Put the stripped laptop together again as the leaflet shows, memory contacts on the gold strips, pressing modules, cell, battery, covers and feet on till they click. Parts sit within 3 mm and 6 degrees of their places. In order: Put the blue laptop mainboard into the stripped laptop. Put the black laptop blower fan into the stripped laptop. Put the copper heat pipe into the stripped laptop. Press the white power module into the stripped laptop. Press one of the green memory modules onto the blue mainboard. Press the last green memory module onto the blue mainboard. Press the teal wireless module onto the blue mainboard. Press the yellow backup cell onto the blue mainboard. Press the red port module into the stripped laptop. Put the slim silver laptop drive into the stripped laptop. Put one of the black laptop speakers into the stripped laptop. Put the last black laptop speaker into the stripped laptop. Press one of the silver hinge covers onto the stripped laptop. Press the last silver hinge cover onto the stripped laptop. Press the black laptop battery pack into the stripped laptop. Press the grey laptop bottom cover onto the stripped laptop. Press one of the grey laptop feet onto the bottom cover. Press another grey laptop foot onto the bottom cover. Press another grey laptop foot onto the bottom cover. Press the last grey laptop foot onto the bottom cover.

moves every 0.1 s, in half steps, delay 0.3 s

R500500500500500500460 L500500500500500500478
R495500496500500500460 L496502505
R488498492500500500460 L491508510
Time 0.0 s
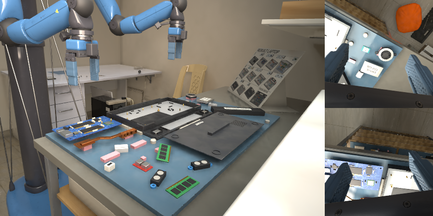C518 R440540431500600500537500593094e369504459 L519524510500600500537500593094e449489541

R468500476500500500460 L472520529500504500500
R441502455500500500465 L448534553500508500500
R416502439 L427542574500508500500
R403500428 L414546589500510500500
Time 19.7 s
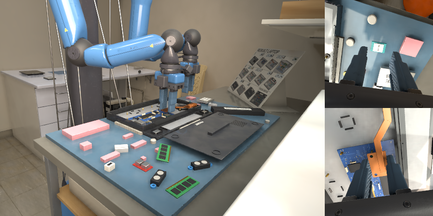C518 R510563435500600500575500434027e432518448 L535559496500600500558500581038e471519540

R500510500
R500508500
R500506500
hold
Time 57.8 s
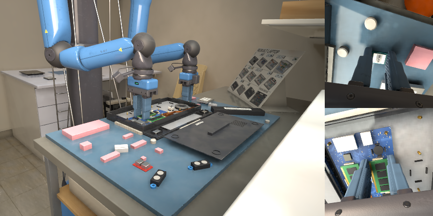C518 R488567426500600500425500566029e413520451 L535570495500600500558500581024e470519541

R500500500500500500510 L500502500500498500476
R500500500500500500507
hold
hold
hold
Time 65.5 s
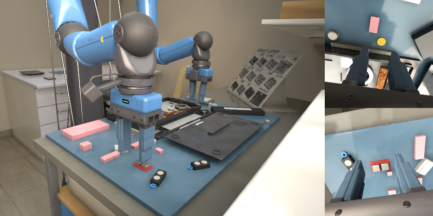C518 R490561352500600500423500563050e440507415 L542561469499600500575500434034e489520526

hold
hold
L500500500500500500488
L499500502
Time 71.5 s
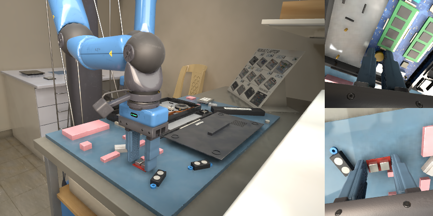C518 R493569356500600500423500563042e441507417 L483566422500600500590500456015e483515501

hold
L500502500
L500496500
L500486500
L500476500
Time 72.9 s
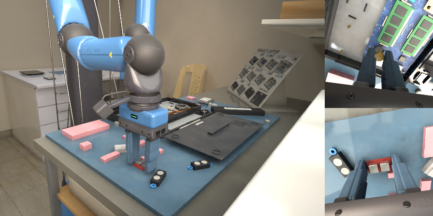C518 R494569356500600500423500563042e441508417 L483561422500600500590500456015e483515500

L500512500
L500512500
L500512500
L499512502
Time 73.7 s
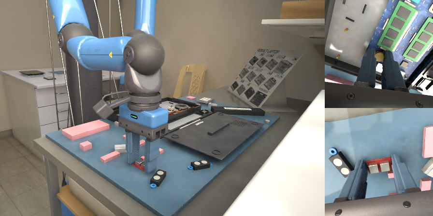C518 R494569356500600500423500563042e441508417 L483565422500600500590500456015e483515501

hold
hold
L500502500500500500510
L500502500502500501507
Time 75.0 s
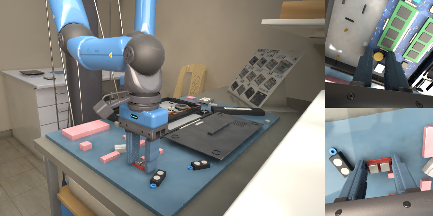C518 R494569356500600500423500563042e441508417 L483566422500600500590500456022e483515501

L500500500500500500478
hold
hold
hold
hold
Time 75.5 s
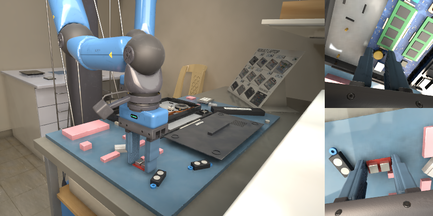C518 R494569356500600500423500563042e441508417 L483565422500600500590500456022e483515501

hold
hold
L500502500
L500506500
L500510500
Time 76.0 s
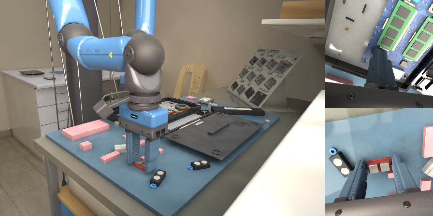C518 R493569356500600500423500563042e441508417 L483565422500600500590500456000e483515501

L500512500
L499518502
L499522502
L499522502
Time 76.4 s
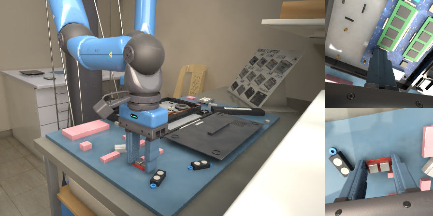C518 R493569356500600500423500563042e441507417 L483566422500600500590500456000e483515501

L499520502
L499510502
L499500502
hold
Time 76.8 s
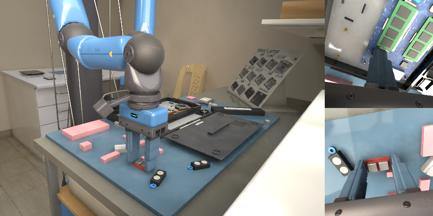C518 R493569357500600500423500563042e441507417 L483566422500600499590499456000e483515501

L499498502
hold
hold
hold
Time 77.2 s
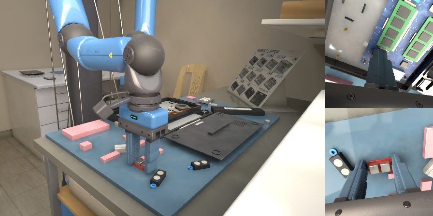C518 R494569356500600500423500563042e441508417 L483566422500600500590500456000e483515501

hold
L500492500
L503484503500498500540
L516472517500490500540
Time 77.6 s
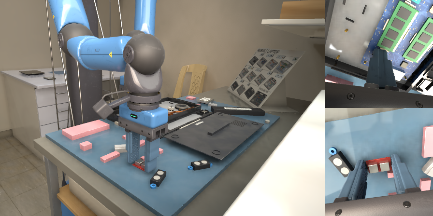C518 R493569356500600500423500563042e441508417 L483566422500600500590500456000e483515501

L533468535500482500540
L558476557500470500540
L579492578500458500540
L590500590500450500540
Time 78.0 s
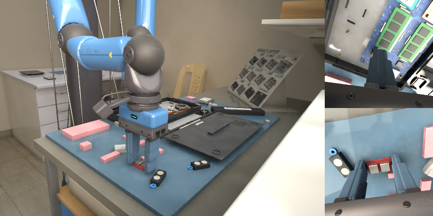C518 R493569356500600500423500563042e441508417 L486561424500600500592500460000e483515503

L592500595502448501540
L592500595502448499540
L593500593501448498529
L593500593501450498500
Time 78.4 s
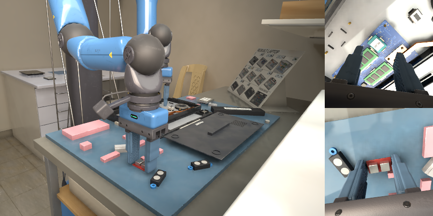C518 R494569356500600500423500563042e441508417 L503559442500600499600500492058e486519516

L595500594502450499500
L595502594502448499500
L595502594501448498500
L595500594501448498500
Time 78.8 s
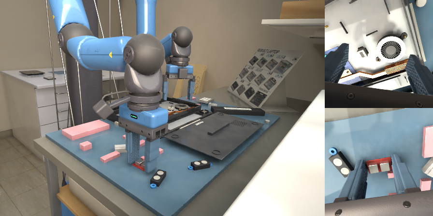C518 R493569356500600500423500563042e441508417 L523559462500600499596500530094e485520529

L593500593501450498500
L583500584502454499500
L569500569502462499500
L545500543502476499500
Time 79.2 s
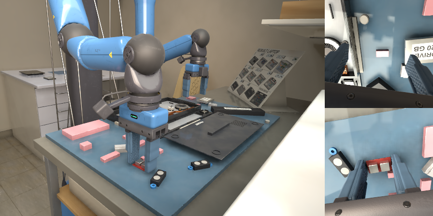C518 R494569356500600500423500563042e441508417 L543559483500600499577501564094e483520532

L525500522501488498500
L510500509
hold
L500500500
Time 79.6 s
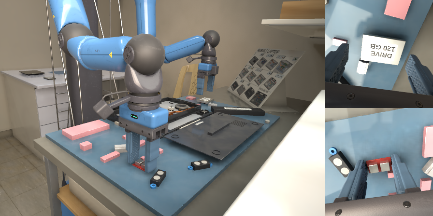C518 R494569356500600500423500563042e441508417 L555559496500600500560500580094e486520531

hold
hold
R500500500500500500460
R500500500500500500460
R500498500500500500460
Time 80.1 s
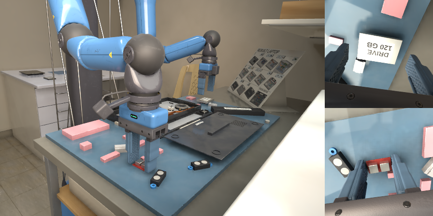C518 R494569356500600500423500563042e441508417 L556559496500600500559500581094e486520531

R500498500500500500462
hold
hold
R499494502
R499484502
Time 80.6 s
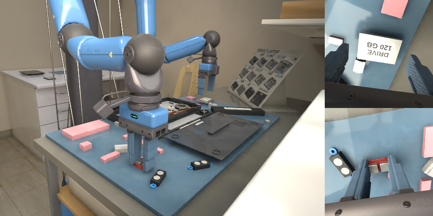C518 R494569356500600500423500563031e441507417 L556559496501600500559500581094e486520531

R498470514500508500500
R496456532500518500500
R491460562500532500500
R486478594500548500500
R483492616502560501500
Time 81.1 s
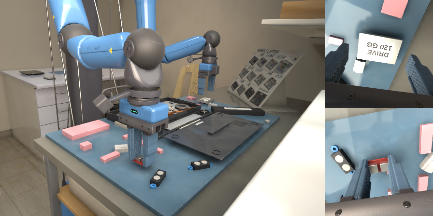C518 R493566357500600500424500565031e441508418 L556559496500600500559500581094e486520531

R482498626502566501500
R482502628502570501500
R481502630502570501500
R482502628502568501500
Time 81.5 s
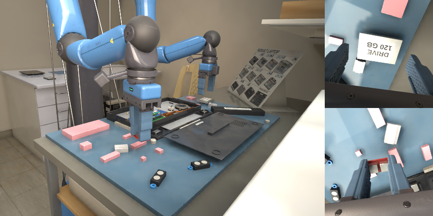C518 R491560376500600499450501587031e433515431 L556559496500600500559500581094e486520531

R481502630502568501500
R483500631502570499500
R484500629502570499500
R484502621502564501500
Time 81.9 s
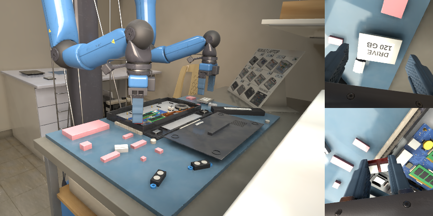C518 R486560404500600499500501600031e421520446 L556559496500600500559500581094e486520531

R485502604502556501500
R489500576502542499500
R495500544502524499500
R498502520502512501500
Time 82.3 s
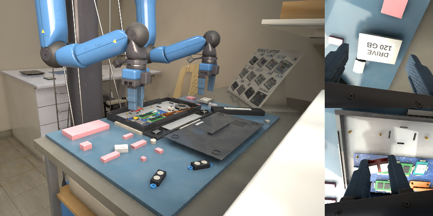C518 R482560431500600499548501588031e408520453 L556559496500600500559500581094e486520531

hold
hold
hold
R499502502 L501502498500500500494
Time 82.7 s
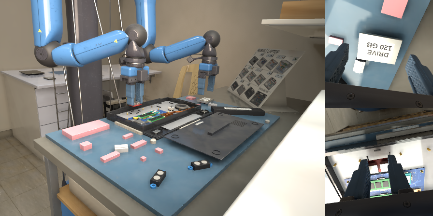C518 R481560443500600500566500575031e403520453 L556559496501600500559500581094e486520531

R499506502 L502508499
R498514501 L503518497
R498518499 L503526497
R498518499 L502530499
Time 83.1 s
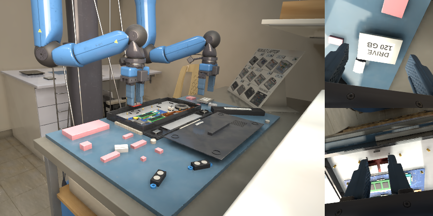C518 R481560443500600500566500575031e403520453 L556559496500600500559500581094e486520531

R500518500 L502528501
R500516500 L500520500
R500512500 L500510500500500500500
R500512500
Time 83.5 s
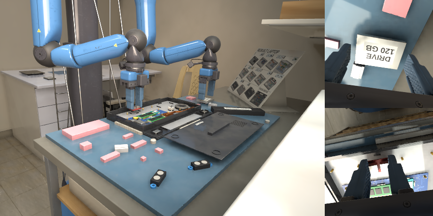C518 R480564443500600500566500575031e402520453 L557565496500600500559500581088e486520531

R500512500 L500500500
R499514502 L500500500
R499518502
R499512502
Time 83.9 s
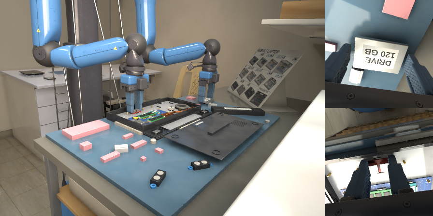C518 R480567443500600500566500575031e402520453 L557567496500600500559500581088e486520531

R499504502
R499502502
hold
hold
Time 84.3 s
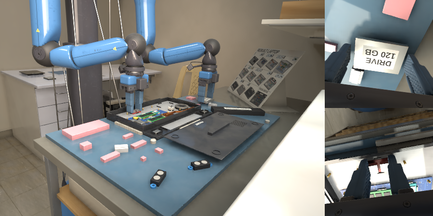C518 R480567443500600500566500575031e402520453 L557567496500600500559500581088e486520531

R500500500500500500500
hold
hold
hold
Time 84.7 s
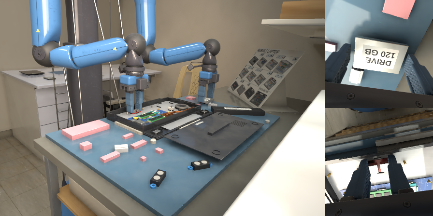C518 R480567443500600500566500575031e401520453 L557567496500600500559500581088e486520531

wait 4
R500500500500500500510 L500500500500500500460
R500500500500500500507 L500500500500500500460
L500500500500500500460
hold
L500500500500500500460
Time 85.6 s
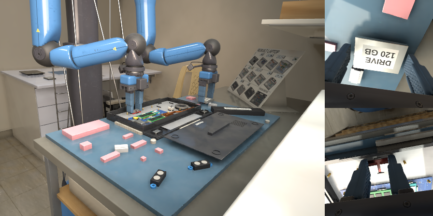C518 R480567443500600500566500575031e401520453 L557567496500600500559500581088e486520531

L500500500500500500490
L500500500500500500490
R500494500 L498496499500500500490
R499488502 L498492499
R502478492500504500500 L487482494
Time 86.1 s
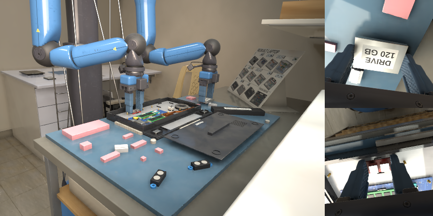C518 R480567443500600500566500575038e401520453 L557567496500600500559500581077e486520531

R505468478500508500500 L473470485500502500500
R511472451500518500500 L448468472
R517486417500530500500 L421476457500504500500
R523496392500540500500 L403486447499506502500
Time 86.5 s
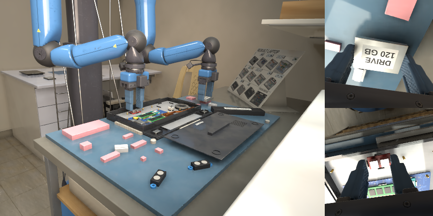C518 R481564441501600500568500574038e402520453 L555565495500600500559500581077e485520531

R525500378499544502500 L395494441499506502500
R527500370499546502500 L391500439499506502500
R528500368498548499500 L392502442499506502500
R527500370498548499500 L403500447
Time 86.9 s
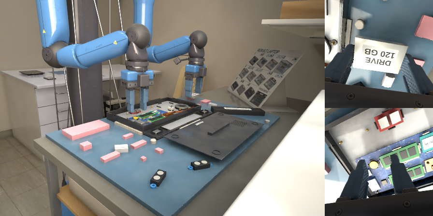C518 R485561422501600501583499555038e411520452 L537560485501600500562499579077e479520535

R527500370498548501500 L416500453498504501500
R529498371498548501500 L441500467
R529498371498546499500 L468500482499502502500
R529500371498546499500 L488500492
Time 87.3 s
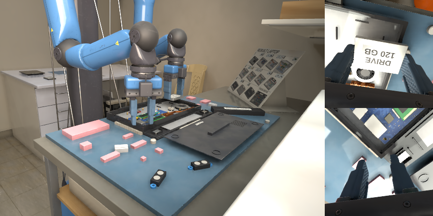C518 R491561394500600501597500522038e426519442 L515560473501600500564499577077e478520541

R527500372498548499500
R525498382498544499500 L500500500
R523498398498538499500
R516498426498528499500
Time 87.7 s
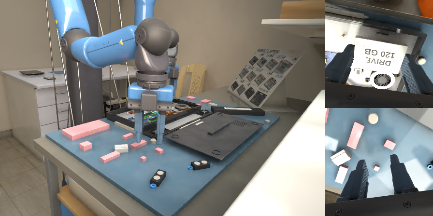C518 R498561366500600501599500487038e440511424 L509560469500600500566500575077e479520541

R508498459498514499500
R505498485498506499500
R503498497
hold
